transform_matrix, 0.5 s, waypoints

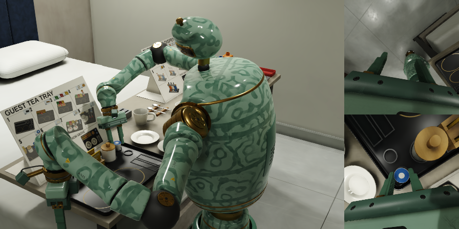R 487 -106 38, -27 20 -94, 60 80 0, 34. L 329 532 197, 0 0 -100, 38 -93 0, 70. Base. Camera -199 1261 903, 28 -85 -44, -95 -31 0
right matrix: -0.756 0.597 -0.269 0.487 0.562 0.802 0.204 -0.106 0.337 0.003 -0.942 0.038; gripper: 0.034
left matrix: 0.926 0.378 0.001 0.329 0.378 -0.926 -0.004 0.532 -0.001 0.004 -1.000 0.197; gripper: 0.070
base: 0.000 0.000 0.000

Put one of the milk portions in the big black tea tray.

right matrix: -0.756 0.597 -0.268 0.487 0.562 0.802 0.204 -0.106 0.337 0.003 -0.941 0.030; gripper: 0.025
left matrix: 0.926 0.378 0.001 0.330 0.378 -0.926 -0.003 0.531 0.000 0.003 -1.000 0.197
base: 0.000 0.001 0.001
